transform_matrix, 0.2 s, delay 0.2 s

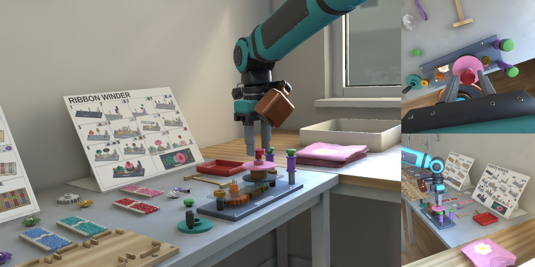R 566 -238 120, 0 0 -100, -6 -100 0, 43. Camera -60 538 311, 72 -68 -15, -69 -72 -6
matrix: 0.998 -0.056 0.000 0.566 -0.056 -0.998 0.000 -0.238 0.000 0.000 -1.000 0.120; gripper: 0.043

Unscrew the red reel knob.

matrix: 0.998 -0.061 -0.001 0.566 -0.061 -0.998 0.000 -0.237 -0.001 0.000 -1.000 0.119; gripper: 0.001
